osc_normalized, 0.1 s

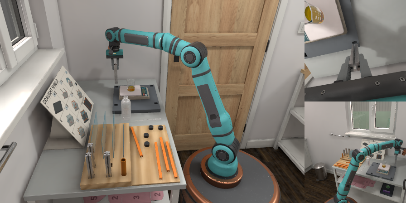R 862 -176 969, 0 0 -100, 90 43 0, 20. Base. Camera 154 1159 1572, 27 -82 -50, -95 -33 2

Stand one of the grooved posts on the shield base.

[-0.002, 0.001, -0.026, 0.000, 0.000, 0.000, 1.00, 0.000, 0.000, 0.000]
